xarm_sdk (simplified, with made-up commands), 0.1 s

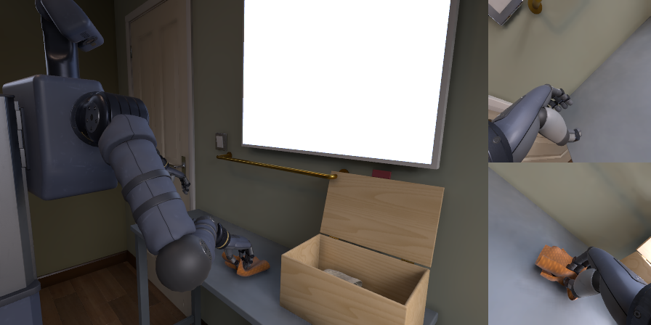R 438 -259 29, 22 -3 -97, 97 -14 22, 0, tips 15 42 123, 22 57 126, 4 56 125, -13 50 122, -27 52 109. L 580 240 153, 6 -2 -100, -94 34 -7, 51, tips 15 -14 124, 21 -80 126, 4 -80 126, -13 -80 121, -28 -82 109. Camera -224 -815 506, 77 62 -15, 63 -77 1
right.set_servo_cartesian([438.5, -258.5, 28.8, 167.1, 0.1, 81.8])
right.set_gripper_position(0)
right.move_thumb(14.6, 42.2, 122.5)
right.move_index(21.6, 57.3, 125.9)
right.move_middle(4.0, 55.8, 125.2)
right.move_ring(-12.6, 50.0, 122.0)
right.move_little(-27.3, 52.4, 109.0)
left.set_servo_cartesian([580.2, 240.3, 153.4, -176.3, 0.1, -109.9])
left.set_gripper_position(452)
left.move_thumb(14.9, -13.9, 124.4)
left.move_index(21.0, -79.8, 125.6)
left.move_middle(4.1, -79.9, 125.8)
left.move_ring(-13.0, -80.1, 121.3)
left.move_little(-27.8, -82.5, 109.1)

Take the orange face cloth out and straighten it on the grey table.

right.set_servo_cartesian([435.5, -258.5, 27.1, 167.2, 0.1, 81.8])
right.move_thumb(17.4, 58.4, 115.1)
right.move_index(20.7, 44.6, 120.6)
right.move_middle(4.6, 50.0, 122.8)
right.move_ring(-12.6, 49.9, 122.0)
right.move_little(-27.2, 52.4, 109.0)
left.set_servo_cartesian([580.2, 240.1, 153.3, -176.3, 0.1, -109.9])
left.set_gripper_position(451)
left.move_thumb(15.0, -14.2, 124.4)
left.move_index(20.9, -79.3, 125.6)
left.move_middle(4.1, -80.0, 125.8)
left.move_ring(-12.9, -79.5, 121.3)
left.move_little(-27.8, -82.7, 109.0)
